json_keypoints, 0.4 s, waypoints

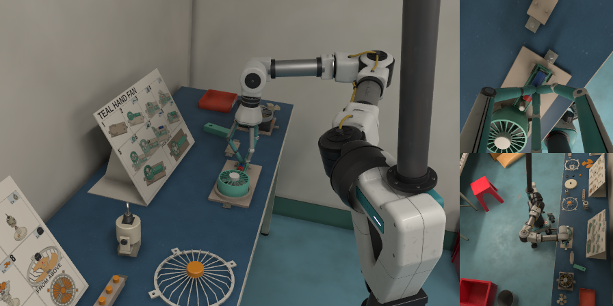R 241 -577 50, 0 0 -100, -93 38 0, 0, tips 0 -7 197, 5 3 196, -5 2 196. Base. Camera 547 600 760, -19 -85 -49, -98 17 8
{"arm": {"points": [241.2, -576.5, 169.6, 250.6, -580.5, 49.7, 232.1, -572.9, 49.6], "thumb": [0.0, -7.0, 197.1], "index": [4.8, 2.5, 196.4], "middle": [-4.8, 2.4, 196.4]}, "base": [0.0, 0.0, 0.000]}

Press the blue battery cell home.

{"arm": {"points": [241.6, -576.5, 162.5, 256.8, -582.9, 42.5, 226.7, -570.6, 42.4], "thumb": [0.0, -12.5, 199.3], "index": [11.2, 6.6, 199.6], "middle": [-11.1, 6.5, 199.6]}, "base": [0.0, 0.1, 0.000]}
